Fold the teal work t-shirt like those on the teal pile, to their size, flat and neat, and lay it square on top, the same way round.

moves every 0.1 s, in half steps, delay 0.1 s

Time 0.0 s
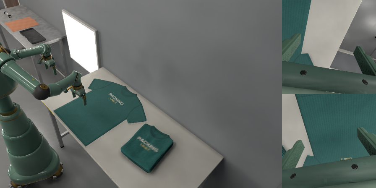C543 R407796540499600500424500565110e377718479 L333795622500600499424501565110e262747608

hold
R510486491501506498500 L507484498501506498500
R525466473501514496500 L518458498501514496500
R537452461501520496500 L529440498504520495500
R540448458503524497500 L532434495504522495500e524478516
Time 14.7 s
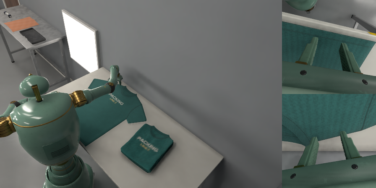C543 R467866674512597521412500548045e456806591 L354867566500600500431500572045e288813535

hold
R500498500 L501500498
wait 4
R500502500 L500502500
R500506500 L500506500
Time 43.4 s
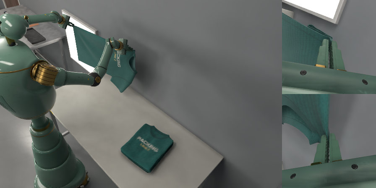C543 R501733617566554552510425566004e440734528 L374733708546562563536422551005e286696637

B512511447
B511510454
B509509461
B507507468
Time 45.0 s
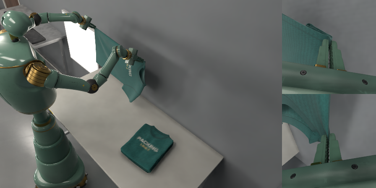C543 R519733585576554535525425561004e439734513 L417733704560562551547422541005e315696655

hold
hold
hold
hold
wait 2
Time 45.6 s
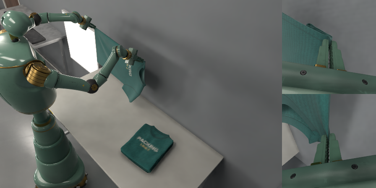C543 R519733585576554535525425561004e439734513 L417733704560562551547422541005e315696655

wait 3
R500500504501500498500 L499500504501500498500
R504502512503500497500 L499502508503498497500
R508504523507500494500 L499504519507498494500
R510506534511498489500 L501504526511498489500
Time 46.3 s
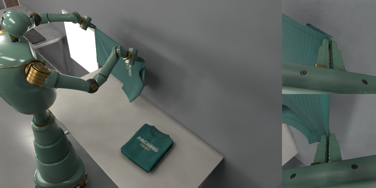C543 R520733586577553536524424560004e439734514 L417733705560561552546420540005e315697655

R513508544512496485500 L500506532512496485500
R517510550512496485500 L500510534512496485500
R518510552513496484500 L500510539515496484500
R518510552515496484500 L500510539515496484500
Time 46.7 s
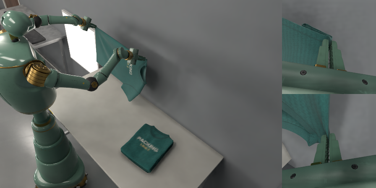C543 R524735596581543541516417554004e438733517 L418735712564550558537414534005e315701655

R514508546514496486500 L501508535514496486500
R513506539511496487500 L500506528511496487500
R509504527508498490500 L499506519508498490500
R504502517505498493500 L500504511507498494500
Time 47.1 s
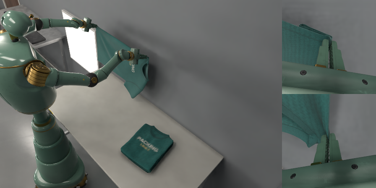C543 R527738605583531547507412547004e437729522 L418738719567539563528408527005e316706654

L498500506
R500500500503500499500
R501498498
hold
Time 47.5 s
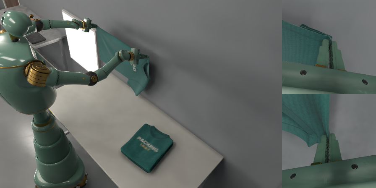C543 R527738607583529548505411545004e437728524 L418738720567536564526407525005e316708654

hold
hold
R494506493 L493506495
R486516486498500499500 L487516489498500499500
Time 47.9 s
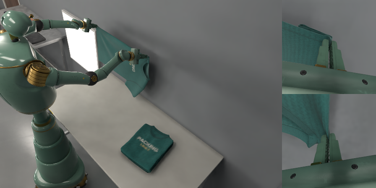C543 R527738607583529548505411545004e437728524 L418738720567536565526407525005e316708653

R478530479497500501500 L479528481497500501500
R474538473497500503500 L473538475497500503500
R468548466497500503500e491548456 L466548467496500505500
R461554461495500502500 L460554461496500505500
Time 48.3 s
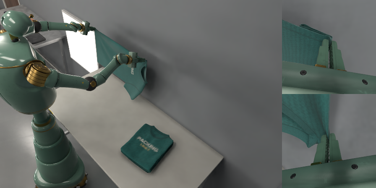C543 R523745603583531547506412547004e435735520 L414745716567539564528408527005e312711654

R455558455496500505500 L455556457496500505500
R452556451496500505500 L451556455496500505500
R452554451496500505500 L451554455496500505500
R452556453494502504500 L452556453496500505500
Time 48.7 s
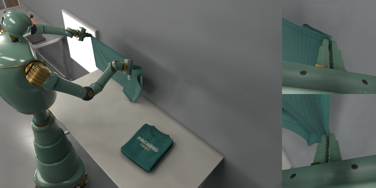C543 R513756593581535547508414550004e431746509 L405757707565543562531410530005e302716654

R454556454493502506500e475536449 L452556453496500505500
R455558455493500506500 L454556454494500504500
R454558452496500505500 L453556456493500506500
R454558452496500505500 L451558455495500507500
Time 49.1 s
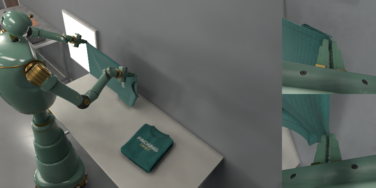C543 R504768584580540545512416554004e426755498 L395768697564548560534412534005e292720652

R454556454493502506500 L452558453495500507500e467510491
R452556453493502506500 L452556453495500507500e469508492
R452556453494500504500 L454554454493500506500e469508490
R452556451496500505500 L452554453494500504500e470512488
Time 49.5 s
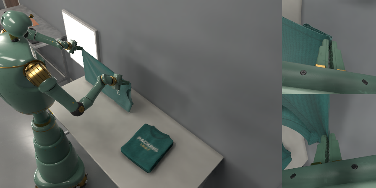C543 R494780574578545543516419556004e418761489 L385780688561553559538415537005e285723650

R452554451495500507500 L450552453496500505500e470512488
R452554451493500506500 L450554453495500507500e472512489
R452554453494500504500 L452554453493500506500e475512488
R452554453494502504500 L452554453494498504500e477512487
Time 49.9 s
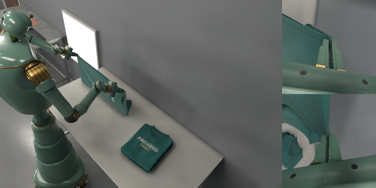C543 R484791565576550541518422560004e411765478 L375792678559558556541418540005e279725648

R452554451496502505500 L451554455496498505500
R454556452496500505500e468502455 L452556453496500505500
R454556452494500504500e471500459 L452556453495500507500
R454556454493500506500 L452556453495500507500
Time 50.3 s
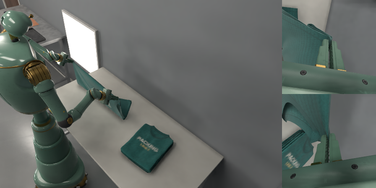C543 R474803555575553540521424562004e403766469 L365803668557561555544421543005e274728645

R454558454493500506500 L454556454495500507500
R454558454493500506500 L454558454494500504500
R454558454496502505500 L454558454494500504500
R454558454496502505500e470498471 L453558456495500507500
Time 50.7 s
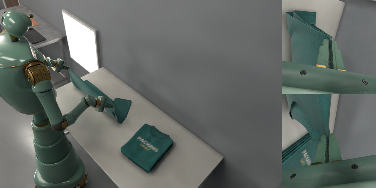C543 R464815545572558537524428565004e396766462 L355815659555566552547425546005e271731642

R455558455493500506500e474496473 L455558457495500507500
R457560457493500506500e473496476 L455558457493500506500
R457560457493500506500 L455560457493500506500
R455562457493500506500 L455562457495500507500
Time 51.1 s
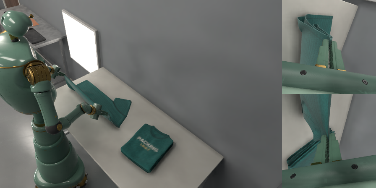C543 R455827536570562535527432568004e390766456 L345827649552570549550429549005e269736638

R455562457493500506500 L456562459495500507500
R457562457493500506500 L456560459493500506500
R457562457493500506500 L457562457493500506500e504526480
R457562457495500507500e463502501 L457562457493500506500
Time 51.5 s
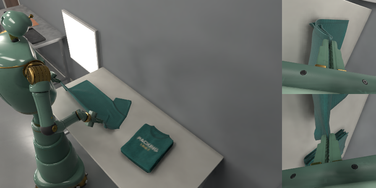C543 R445840527567567532530436571004e384766454 L336840641549574546553433552005e268742633

R457562457495500507500e454504508 L457562457495500507500
R457564457493500506500e451506515 L454564458495500507500
R457564457493502506500e454508519 L457562457495500507500
R457562457493502506500e450506523 L457560457493500506500
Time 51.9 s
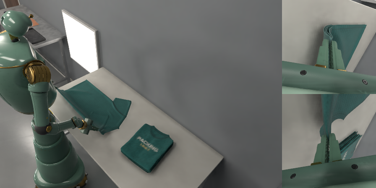C543 R436853519564571529533440573004e375766455 L327853632546578543556437554005e269748628

R455556457496500505500e446504528 L455558455493500506500
R454550454496500505500e443502531 L455550457495500507500
R457542457496500505500e450500528 L456540459496500505500
R461532463497500503500 L461530463497498503500
